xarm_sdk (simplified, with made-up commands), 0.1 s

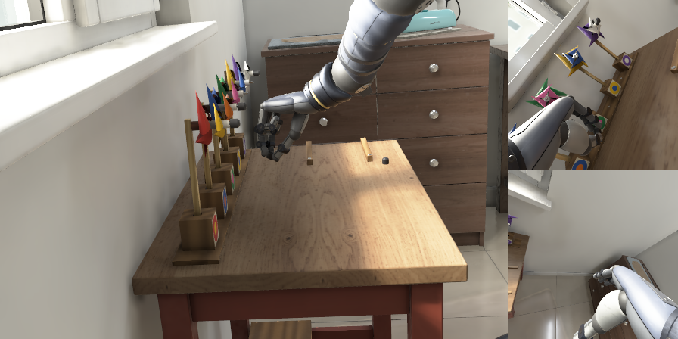R 545 -226 419, 0 0 -100, 100 0 0, 96, tips 15 -12 123, 21 106 124, 4 106 125, -13 107 122, -28 104 102. L 518 374 86, 31 28 -91, -95 1 -32, 6, tips 15 -34 125, 24 -55 126, 7 -56 126, -10 -41 59, -22 -41 53. Base. Camera -214 1243 393, 64 -71 -29, -76 -65 -8
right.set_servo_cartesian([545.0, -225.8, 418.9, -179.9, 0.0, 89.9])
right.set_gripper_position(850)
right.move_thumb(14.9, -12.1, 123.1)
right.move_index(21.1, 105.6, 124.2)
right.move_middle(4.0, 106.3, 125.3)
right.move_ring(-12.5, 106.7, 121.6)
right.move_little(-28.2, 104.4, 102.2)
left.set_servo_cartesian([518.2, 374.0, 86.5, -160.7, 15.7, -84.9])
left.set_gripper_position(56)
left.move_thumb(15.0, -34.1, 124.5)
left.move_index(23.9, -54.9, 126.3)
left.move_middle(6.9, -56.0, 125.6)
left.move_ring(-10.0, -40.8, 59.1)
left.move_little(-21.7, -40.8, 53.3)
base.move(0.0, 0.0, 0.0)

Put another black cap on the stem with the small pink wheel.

right.set_servo_cartesian([544.8, -225.8, 419.0, -180.0, 0.0, 89.9])
right.move_thumb(14.9, -12.0, 123.1)
left.set_servo_cartesian([516.3, 371.2, 105.7, -152.8, 22.0, -83.9])
left.set_gripper_position(0)
left.move_thumb(15.6, -41.1, 122.7)
left.move_index(22.9, -51.5, 125.2)
left.move_middle(6.6, -52.7, 124.8)
left.move_ring(-10.1, -40.9, 59.0)
left.move_little(-21.4, -40.8, 53.2)
